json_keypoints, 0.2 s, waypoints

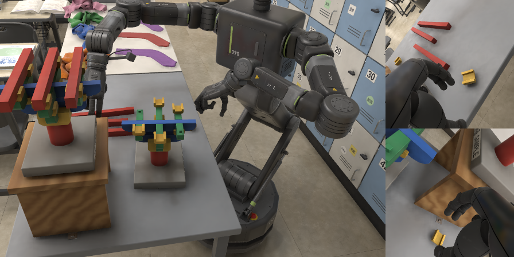R 634 -187 963, 8 -8 -99, 74 68 0, 50, tips 14 14 125, 24 79 125, 6 79 125, -10 40 66, -21 39 60. L 302 26 913, 0 0 -100, -42 91 0, 58, tips 15 -10 124, 24 -83 126, 6 -83 125, -10 -40 66, -21 -39 59. Base. Camera 1124 593 1571, -63 -50 -60, -65 76 5
{"right": {"points": [624.7, -177.6, 1082.4, 608.1, -211.0, 963.2, 659.4, -163.8, 963.2], "thumb": [14.4, 14.2, 124.5], "index": [23.7, 78.8, 125.4], "middle": [6.1, 79.3, 125.1], "ring": [-9.8, 40.1, 66.2], "little": [-21.5, 38.8, 59.5]}, "left": {"points": [302.2, 25.5, 1033.3, 286.0, 60.9, 913.4, 318.7, -9.4, 913.3], "thumb": [14.9, -10.4, 124.4], "index": [23.7, -82.6, 125.6], "middle": [6.1, -83.2, 125.0], "ring": [-9.9, -39.9, 66.0], "little": [-21.3, -38.7, 59.3]}, "base": [0.0, 0.0, 0.000]}

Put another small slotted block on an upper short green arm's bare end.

{"right": {"points": [698.8, -201.8, 988.2, 684.4, -239.8, 870.0, 738.5, -195.8, 869.8], "thumb": [14.5, 13.6, 124.6], "index": [23.6, 78.4, 125.4], "middle": [6.0, 79.4, 125.6], "ring": [-9.9, 40.1, 65.5], "little": [-21.3, 38.7, 59.6]}, "left": {"points": [302.0, 25.7, 1032.8, 285.4, 61.3, 913.0, 319.2, -8.9, 912.7], "thumb": [15.0, -10.7, 124.4], "index": [23.7, -82.8, 125.7], "middle": [6.1, -84.0, 125.2], "little": [-21.1, -38.6, 59.3]}, "base": [-0.1, 0.0, 0.001]}
